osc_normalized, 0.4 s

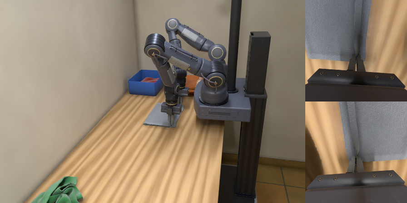R 287 -98 22, 2 0 -100, 100 -7 2, 3. L 300 161 24, 5 0 -100, -100 7 -5, 4. Base. Camera 15 1540 809, 25 -88 -41, -97 -25 -5

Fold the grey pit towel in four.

[-0.026, 0.000, 0.013, 0.000, 0.000, 0.000, 0.74, -0.023, -0.001, 0.009, -0.005, -0.001, -0.001, 0.54, 0.000, 0.000, 0.000]
